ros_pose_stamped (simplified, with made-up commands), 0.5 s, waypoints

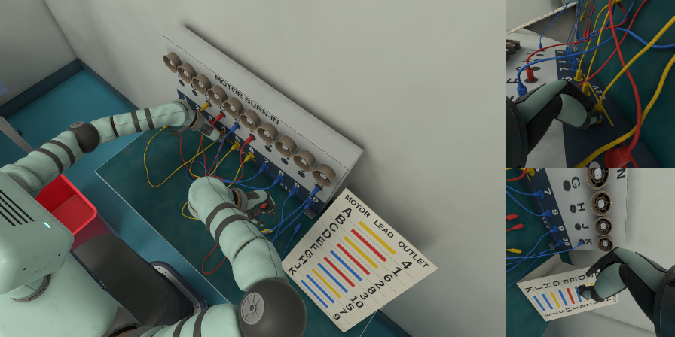R 462 -218 303, -1 -57 -82, 100 -3 1, 12, tips 13 22 104, 13 57 105, 6 36 62. L 665 146 66, 58 2 -81, -4 100 0, 1, tips 15 -30 104, 14 -49 105, 6 -38 52. Base. Camera 228 -337 1075, 37 27 -89, 65 -76 4
right_pose: {position: {x: 0.4618, y: -0.2180, z: 0.3030}, orientation: {x: 0.687, y: 0.662, z: -0.213, w: 0.210}}
right_gripper: {position: 0.0121}
right_thumb: {thumb_x: 0.0125, thumb_y: 0.0218, thumb_z: 0.1040}
right_index: {index_x: 0.0131, index_y: 0.0566, index_z: 0.1054}
right_middle: {middle_x: 0.0056, middle_y: 0.0365, middle_z: 0.0618}
left_pose: {position: {x: 0.6652, y: 0.1465, z: 0.0663}, orientation: {x: -0.020, y: 0.951, z: 0.007, w: 0.307}}
left_gripper: {position: 0.0007}
left_thumb: {thumb_x: 0.0150, thumb_y: -0.0301, thumb_z: 0.1037}
left_index: {index_x: 0.0139, index_y: -0.0491, index_z: 0.1051}
left_middle: {middle_x: 0.0058, middle_y: -0.0377, middle_z: 0.0523}
base: {forward: 0.0000, left: 0.0000, turn_left: 0.000}

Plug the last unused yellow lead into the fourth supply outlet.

right_pose: {position: {x: 0.4638, y: -0.2172, z: 0.3023}, orientation: {x: 0.686, y: 0.664, z: -0.213, w: 0.211}}
right_gripper: {position: 0.0118}
right_thumb: {thumb_x: 0.0123, thumb_y: 0.0217, thumb_z: 0.1040}
right_index: {index_x: 0.0129, index_y: 0.0571, index_z: 0.1054}
right_middle: {middle_x: 0.0055, middle_y: 0.0365, middle_z: 0.0620}
left_pose: {position: {x: 0.6618, y: 0.1473, z: 0.0661}, orientation: {x: -0.016, y: 0.952, z: 0.007, w: 0.305}}
left_thumb: {thumb_x: 0.0166, thumb_y: -0.0565, thumb_z: 0.0909}
left_index: {index_x: 0.0189, index_y: -0.0219, index_z: 0.0909}
left_middle: {middle_x: 0.0057, middle_y: -0.0378, middle_z: 0.0532}
base: {forward: 0.0001, left: -0.0002, turn_left: 0.000}
